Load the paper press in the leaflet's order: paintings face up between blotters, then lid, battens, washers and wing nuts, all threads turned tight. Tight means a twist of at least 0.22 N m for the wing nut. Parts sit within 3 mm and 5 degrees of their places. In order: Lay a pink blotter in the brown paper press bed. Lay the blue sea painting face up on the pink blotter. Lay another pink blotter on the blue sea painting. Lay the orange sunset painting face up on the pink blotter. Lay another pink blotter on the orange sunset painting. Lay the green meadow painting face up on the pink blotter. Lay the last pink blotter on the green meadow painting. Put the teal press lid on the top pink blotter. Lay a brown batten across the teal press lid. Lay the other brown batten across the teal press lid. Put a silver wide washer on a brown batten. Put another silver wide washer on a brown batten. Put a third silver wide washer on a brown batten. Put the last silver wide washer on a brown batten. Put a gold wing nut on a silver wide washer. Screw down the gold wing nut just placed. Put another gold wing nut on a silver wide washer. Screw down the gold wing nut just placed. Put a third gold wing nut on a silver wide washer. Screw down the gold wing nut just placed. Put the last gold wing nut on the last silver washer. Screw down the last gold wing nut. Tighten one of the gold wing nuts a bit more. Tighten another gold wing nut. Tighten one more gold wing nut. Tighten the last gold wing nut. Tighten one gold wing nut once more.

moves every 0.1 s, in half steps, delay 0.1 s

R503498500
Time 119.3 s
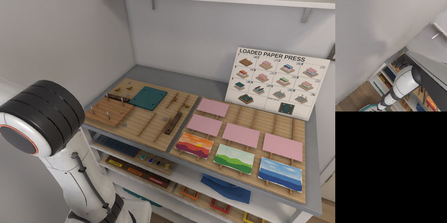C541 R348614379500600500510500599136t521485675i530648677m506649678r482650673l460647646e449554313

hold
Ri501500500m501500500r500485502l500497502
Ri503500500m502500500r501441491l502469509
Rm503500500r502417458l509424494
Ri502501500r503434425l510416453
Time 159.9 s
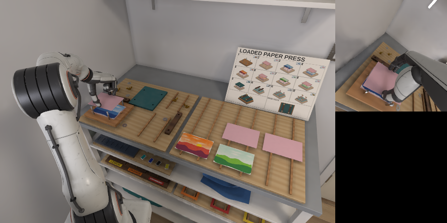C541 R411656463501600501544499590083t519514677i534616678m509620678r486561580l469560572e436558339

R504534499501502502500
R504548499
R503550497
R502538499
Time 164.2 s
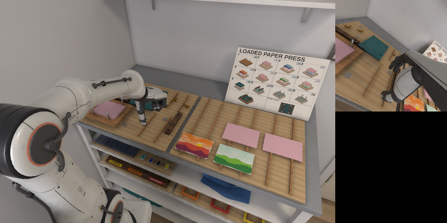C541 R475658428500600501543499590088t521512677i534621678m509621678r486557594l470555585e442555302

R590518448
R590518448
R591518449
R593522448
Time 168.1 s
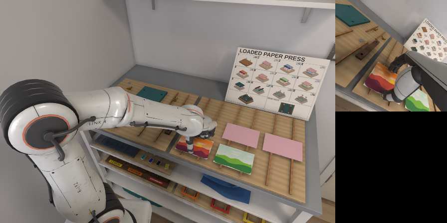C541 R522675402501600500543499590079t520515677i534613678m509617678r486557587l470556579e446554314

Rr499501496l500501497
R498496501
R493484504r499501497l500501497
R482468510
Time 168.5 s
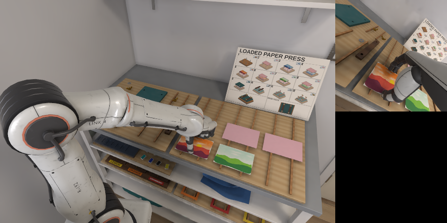C541 R522675402501600500543499590079t519515677i534613678m509617678r486558583l470558575e446554314

R456464525r500502498l500501498
R429468541
R415472548
R410476549501500502500r500502499
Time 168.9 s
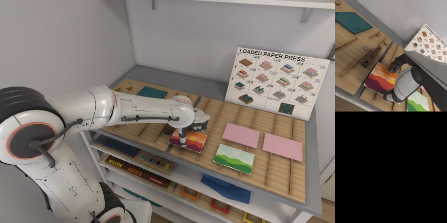C541 R513668407501600500543499590079t519515677i534613678m509617678r486559580l469559572e440554309

R406476553
R406476553
R406476553
R406478553
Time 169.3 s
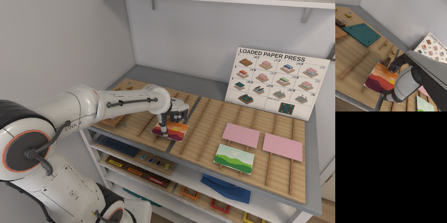C541 R493663418502600500543499590079t519515677i534613678m509617678r486561580l469559572e440555303

R407480552
R406478553
R406478553
R409480551
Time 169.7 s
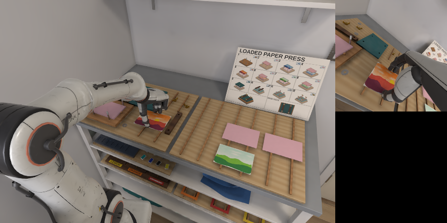C541 R472658430502600500543499590079t519515677i534613678m509617678r486561580l469559572e443554303

R409480551
R407478552
R407478552501502502500
R409478551
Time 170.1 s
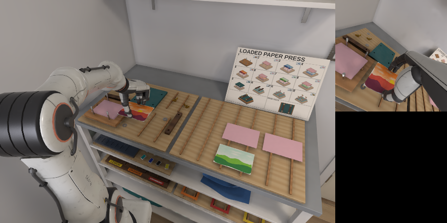C541 R452653441502600500543499590079t519515677i534613678m509617678r486561580l469559572e446554311

R408478553
R410478552
R409482551
R410488549
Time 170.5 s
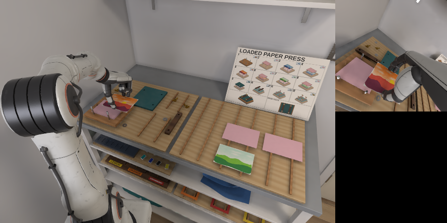C541 R431649453502600501544499590079t519515677i534613678m509617678r486561580l469559572e443554324

R423510543
R440532534
R466540519
R490532506
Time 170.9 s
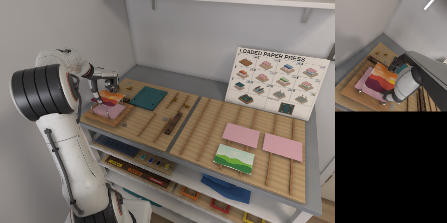C541 R414651462502600500544499590079t519515677i534613678m509617678r486561580l469559572e437557337

R502516499
R503504497
hold
hold
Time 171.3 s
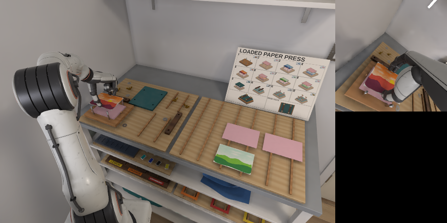C541 R412656463502600501544499590079t519515677i534613678m509617678r486561580l469559572e436558339

R503516495501502502500
R502534493501504502500
R502546493
R502548496500502500500
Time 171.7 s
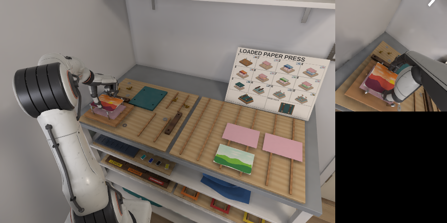C541 R412659463501600501545499589079t519515677i534613678m509617678r486561580l469559572e436558340

R502538499
R502524499
hold
R503500497
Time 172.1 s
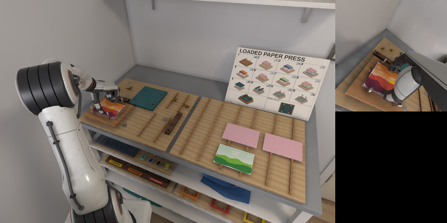C541 R412668463501600501546499589079t519515677i534613678m509617678r486561580l469559572e435559343

Rt503518498i499493499m499492498r499499502l501499502
Rt503507500i500501500m500498499r500497509l501497508
Rt502500500i500506500m500502500r500498507l501498507
Rt501498500i500506500r500498510l501498509
